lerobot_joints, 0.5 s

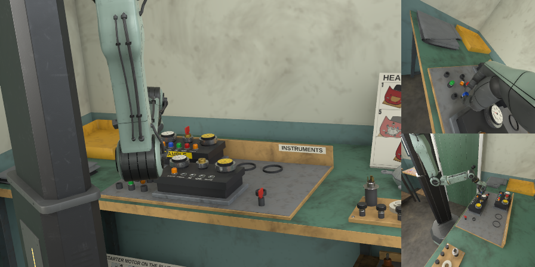R joints -59 -1 106 8 -68 -13, 293 441 94, 0 1 -100, 32 95 1, 0, tips 19 43 148, 22 72 150, 8 52 80, -13 49 71. Torso joints 815. Base. Camera -476 -1279 747, 47 83 -29, 85 -51 -9
{"j1.pos": -58.8, "j2.pos": -1.0, "j3.pos": 105.9, "j4.pos": 8.1, "j5.pos": -68.2, "j6.pos": -13.1, "grip.pos": 0, "thumb_x.pos": 19.1, "thumb_y.pos": 43.0, "thumb_z.pos": 148.4, "index_x.pos": 21.6, "index_y.pos": 72.3, "index_z.pos": 150.3, "middle_x.pos": 8.2, "middle_y.pos": 52.2, "middle_z.pos": 80.2, "ring_x.pos": -13.3, "ring_y.pos": 49.4, "ring_z.pos": 71.0, "t1.pos": 815.3, "forward.pos": 0.0, "left.pos": 0.0, "turn_left.pos": 0.0}

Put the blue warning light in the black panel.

{"j1.pos": -44.4, "j2.pos": -4.5, "j3.pos": 118.8, "j4.pos": 14.4, "j5.pos": -79.8, "j6.pos": -22.2, "grip.pos": 0, "thumb_x.pos": 20.2, "thumb_y.pos": 54.6, "thumb_z.pos": 144.9, "index_x.pos": 22.3, "index_y.pos": 61.9, "index_z.pos": 146.6, "middle_x.pos": 8.2, "middle_y.pos": 53.2, "middle_z.pos": 76.3, "ring_x.pos": -13.3, "ring_y.pos": 50.6, "ring_z.pos": 67.4, "t1.pos": 815.2, "forward.pos": 0.0, "left.pos": 0.0, "turn_left.pos": 0.0}
